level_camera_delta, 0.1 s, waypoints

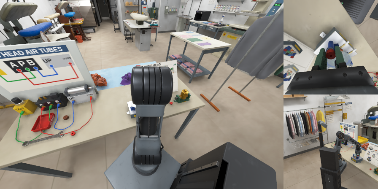R 22 541 465, 0 100 1, -31 0 -95, 26. Base. Head -48 45. Camera 665, 0 71 70, 100 0 0

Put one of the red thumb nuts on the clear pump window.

R500500499500521500490 B500500500 E501500
